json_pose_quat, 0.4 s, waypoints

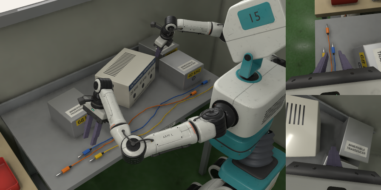R 669 -109 970, 39 -7 -92, 19 -97 15, 0. L 454 531 923, 0 39 -92, 100 0 0, 44. Base. Camera -346 981 1919, 55 -53 -64, -69 -72 0
{"right": {"position": [0.669, -0.109, 0.970], "rotation": [0.057, 0.973, 0.109, 0.193], "gripper": 0.000}, "left": {"position": [0.454, 0.531, 0.923], "rotation": [0.140, -0.694, -0.693, -0.139], "gripper": 0.044}, "base": [0.000, 0.000, 0.000]}

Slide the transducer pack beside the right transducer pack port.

{"right": {"position": [0.687, -0.119, 0.922], "rotation": [0.056, 0.974, 0.107, 0.194]}}
